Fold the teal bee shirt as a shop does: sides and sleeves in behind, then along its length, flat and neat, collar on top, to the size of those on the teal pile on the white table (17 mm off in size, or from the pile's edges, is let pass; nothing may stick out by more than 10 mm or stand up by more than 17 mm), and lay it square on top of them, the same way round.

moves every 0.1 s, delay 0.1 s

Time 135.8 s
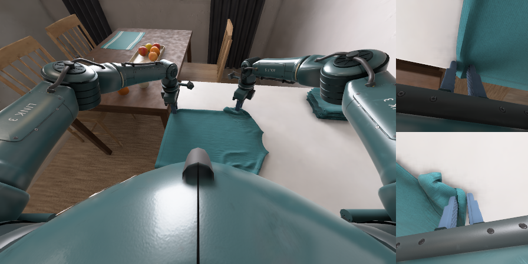C554 R550623377500600500561500579016e576540313 L471625374500600500491500400017e432546314 E500554

R501501501500500500497 L499502499500500500495
hold
L500502499
R500500500500500500494 L500502499500500500494
R500500500500500500494 L499502499500500500494
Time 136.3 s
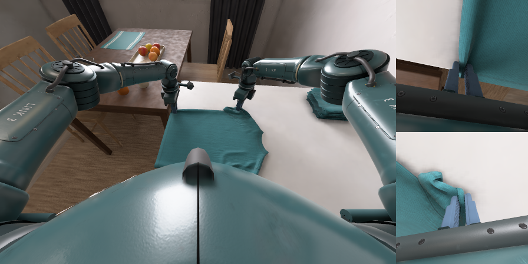C554 R550623377500600500561500579013e576540313 L471625374500600500491500400012e432545314 E500554

hold
hold
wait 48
R501499501500499500500 L499501499
R501496501500498500500 L499499499
R502493501500496500500 L499497499
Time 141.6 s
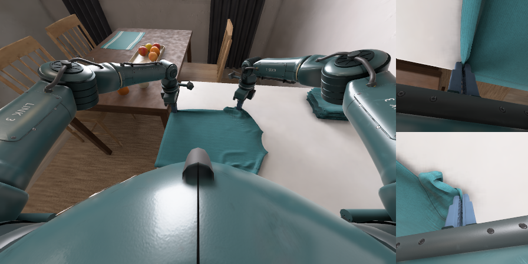C554 R550623377500600500560500580004e576540313 L471625373501600500490500400003e431545314 E500554

R502490501500495500500 L500495499
R503488502500495500500e501490500 L500494499
R503488501500494500500 L500494498
R502489500501493500500 L500494497
R501489499502493499500 L500494497501500500500
